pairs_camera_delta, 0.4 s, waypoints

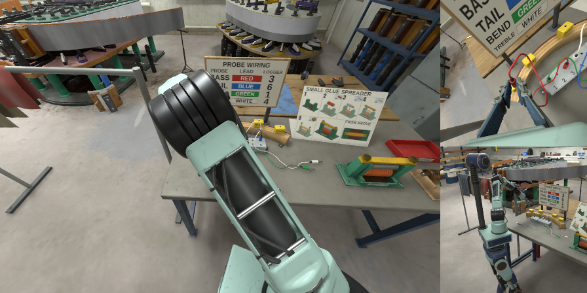R -84 -164 816, 17 -1 99, 87 46 -15, 15. Base. Camera 711, 0 -67 -74

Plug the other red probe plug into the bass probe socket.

position x=-15 y=-7 z=+54 rotation rx=-1.1 ry=+9.0 rz=-7.9 grip=-14 | base forward=+0 left=+0 turn_left=+0.0
